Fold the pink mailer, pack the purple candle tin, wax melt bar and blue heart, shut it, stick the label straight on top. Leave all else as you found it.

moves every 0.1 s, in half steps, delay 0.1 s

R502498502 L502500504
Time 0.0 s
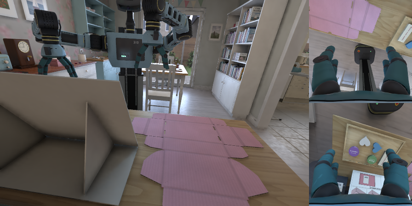C523 R396536405500600500599500515112t519434631i519566631m481566631r481434631e349492464 L502519401500600500401500485111t519566631i519434631m481434631r481566631e544476464

R502494502 L502494502
R502482502e502484496 L502482502e496486498
R502464502e502466498 L502464502e496466498
R502444504e502448498 L502446504e496450498
R502432504e502440496 L502434504e496442500
R502430504e502438496 L502430504e496440498
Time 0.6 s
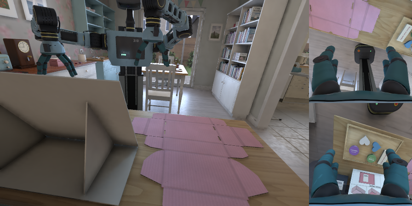C523 R396532404500600500599500515112t519434631i519566631m481566631r481434631e349488464 L502515401500600500401500485111t519566631i519434631m481434631r481566631e544472464

R502432502e504438496 L502432504e496438498
R502436502e502438496 L502436504e496438498
R502436502e502438496 L502436502e496438498
R502434502e502438498 L502436502e496438498
R502438504e502438498 L502438504e498440498
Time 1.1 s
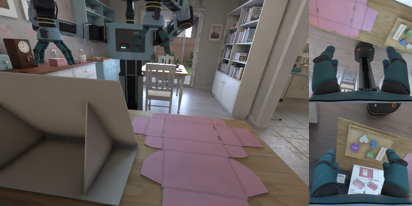C523 R396519405500600500599500515112t519434631i519566631m481566631r481434631e350477464 L502502401500600500401500485111t519566631i519434631m481434631r481566631e544460464

R502448504e500440498 L502450504e500444498
Re500456500 L502468504
hold
hold
hold
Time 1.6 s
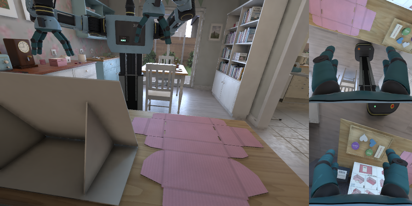C523 R396511405500600500599500515112t519434631i519566631m481566631r481434631e349467464 L502493401500600500401500485111t519566631i519434631m481434631r481566631e544451464

hold
hold
hold
L500498504500500502500
L492500506500496508500
L480504508504492518500e504504500
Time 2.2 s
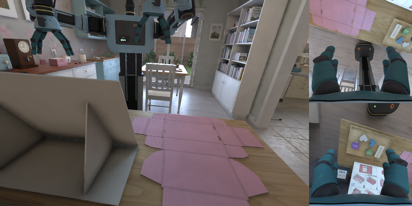C523 R396510405500600500599500515112t519434631i519566631m481566631r481434631e349466465 L502493401500600500401500485111t519566631i519434631m481434631r481566631e544451464

L464506514506486530500e510504502
L448506520510480542500e516506504
L432502524516472556500e524508508
L418492528524462570500e530512510
L408476528532450582500e536514512
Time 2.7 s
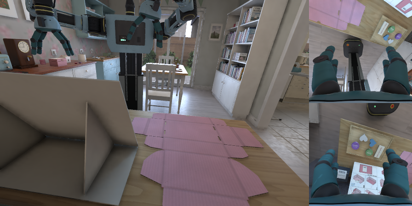C523 R396510405500600500599500515112t519434631i519566631m481566631r481434631e349466465 L491494404472596505408475470111t519566631i519434631m481434631r481566631e548451465

L402454526544438592500e542518516
L402430516556428602500e546522518
L410404504570420614500e550528518
L422380486582414624500e556538522
L444364462594410634500e560552526
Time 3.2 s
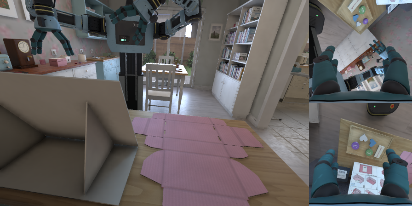C523 R396510405500600500599500515112t519434631i519566631m481566631r481434631e349466465 L472483407422562508452449429111t519566631i519434631m481434631r481566631e554454468

L474364440604406640500e562574526
L512388422612404638500e562598528
L548436414616402624500e562610536
L580500420618404600500e558618544
R500498502 L598570438618408568500e554614554
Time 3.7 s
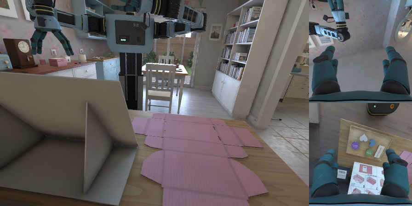C523 R396510405500600500599500515112t519434631i519566631m481566631r481434631e349466465 L469459393407488465534505406111t519566631i519434631m481434631r481566631e566466473

L608634462620416534500e548600558
L614684490620428502500e542574558
L618718520620442476500e536554556
L620732554618456456500e532528550
L622726586614472446500e528510544
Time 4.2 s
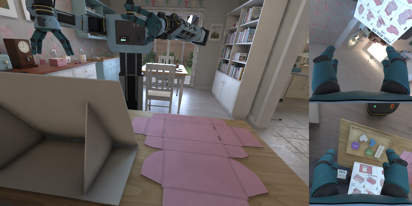C523 R396510405500600500599500515112t519434631i519566631m481566631r481434631e349466465 L491487386439521423567565465111t519566631i519434631m481434631r481566631e575483483

L622706614610486440500e524500538
L620676632604498442500e520496532
L610640644598506448500e516494526
L598606644588512456500
L582576636578516466500
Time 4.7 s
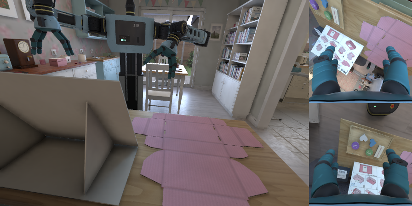C523 R396510405500600500599500515112t519434631i519566631m481566631r481434631e349466464 L515526411466585460590542512111t519566631i519434631m481434631r481566631e581484493

L566552620566516474500
L550532600554516480500
L536518574540512486500
L524510548526508492500
L512504526516504496500
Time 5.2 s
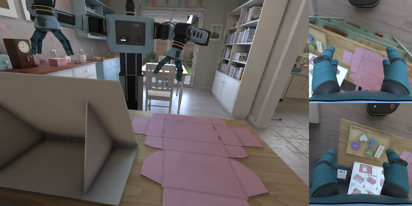C523 R396510405500600500599500515112t519434631i519566631m481566631r481434631e349466464 L525533429475597493595526515111t519566631i519434631m481434631r481566631e583483496

hold
L502500506
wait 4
L500498504
hold
hold
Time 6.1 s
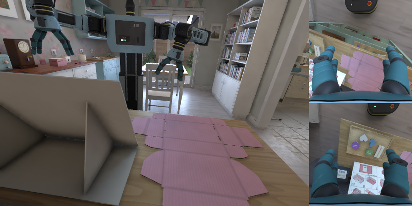C523 R396510405500600500599500515112t519434631i519566631m481566631r481434631e349466464 L526534431476597497596524515111t519566631i519434631m481434631r481566631e582483496

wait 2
R506500504500498498500
R518504506502490492500
R540512510504480480500
R568520516506466464500
R596524522506454446500
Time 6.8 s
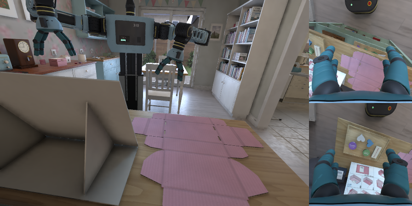C523 R400511405505600502598495521112t519434631i519566631m481566631r481434631e350467464 L526534431476597497596524515111t519566631i519434631m481434631r481566631e582483496

R624520528504444428500e504518492
R648510532500438412500e502518496
R666492530490440394500e502520496
R674470522480450380500e502532494
R668446502470468372500e500538498
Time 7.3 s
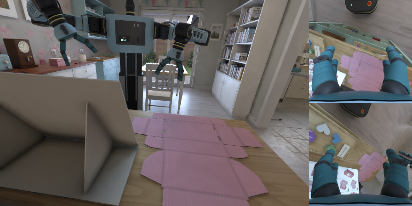C523 R426514411550586513569451553112t519434631i519566631m481566631r481434631e350470463 L526534431476597497596524515111t519566631i519434631m481434631r481566631e582483496

R650428472460492370500e500538498
R618426436452520376500e500544502
R574440396450552394500e500544502
R526478360454582420500e498550508
R476538342466604456500e498552510
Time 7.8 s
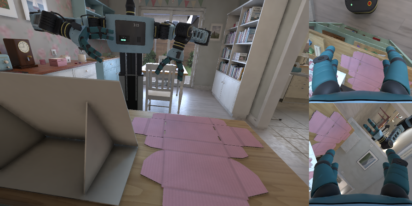C523 R453500402596526497521433572112t519434631i519566631m481566631r481434631e351477462 L526534431476597496596524515111t519566631i519434631m481434631r481566631e582483496

R448594350486614492500e502548506
R456618390518606516500e508544500
R476606438546590528500e514530490
R478578480560574536500e512512488
R458562506564560548500e508498490
